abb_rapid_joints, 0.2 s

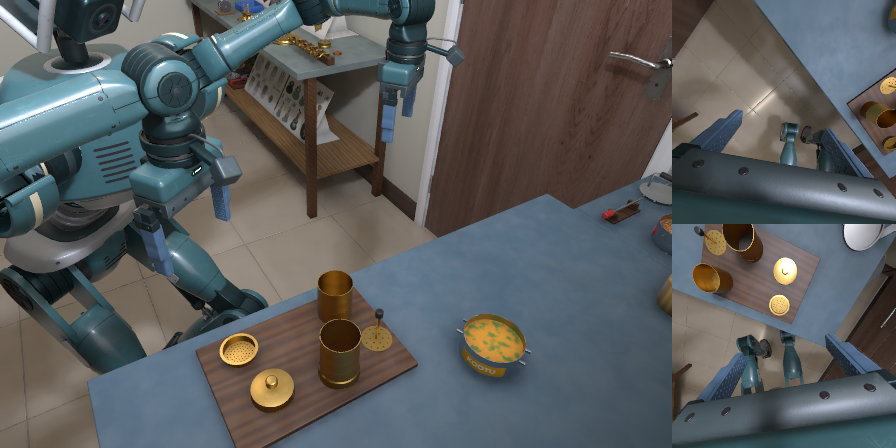R joints 127 45 -99 110 -59 98 -115, 379 -175 1008, 0 0 -100, 0 -100 0, 110. L joints 126 41 -112 79 115 -98 34, 510 268 1004, 0 0 -100, 0 -100 0, 110. Torso joints 252. Base. Camera 730 -524 1397, -31 72 -62, 91 41 2
T_ROB_R: MoveAbsJ [127.3,45.4,-98.9,110.1,-59.4,97.9,-115.2], vmax, fine, tool0;
T_ROB_R: g_MoveTo 110.0;
T_ROB_L: MoveAbsJ [125.5,41.3,-111.7,79.0,115.0,-98.0,34.3], vmax, fine, tool0;
T_ROB_L: g_MoveTo 110.0;
Set_torso [252.0];
Set_base [0.0,0.0,0.0];

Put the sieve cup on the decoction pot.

T_ROB_R: MoveAbsJ [127.5,45.6,-98.8,110.5,-59.3,98.0,-114.9], vmax, fine, tool0;
T_ROB_L: MoveAbsJ [125.9,41.6,-111.6,79.6,115.0,-98.0,34.7], vmax, fine, tool0;
Set_base [20.7,3.3,0.0];
